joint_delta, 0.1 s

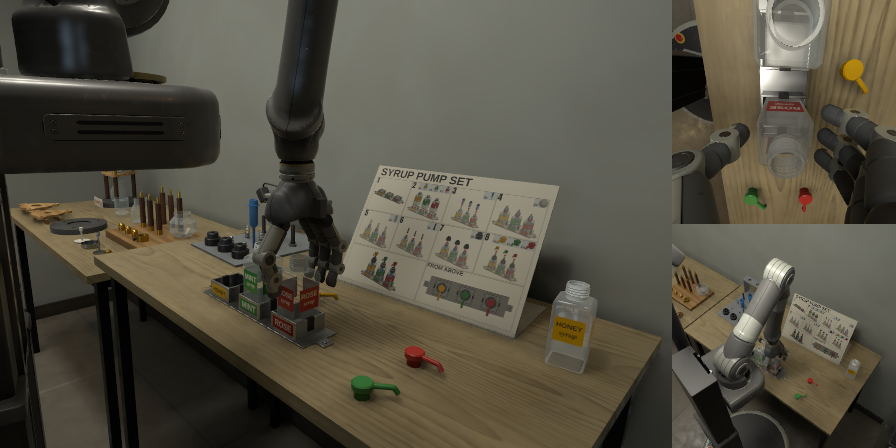R joints -8 42 12 141 59 -11 -49, 355 108 101, 3 1 -100, 98 21 3, 81, tips 0 -53 175, 30 51 178, 0 51 178, -30 51 178. Torso joints 924. Base. Camera 1 -557 381, 53 82 -23, 84 -54 3

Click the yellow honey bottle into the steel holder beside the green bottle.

R456460458512517546474501t500500500i500500500m500500500r500501500
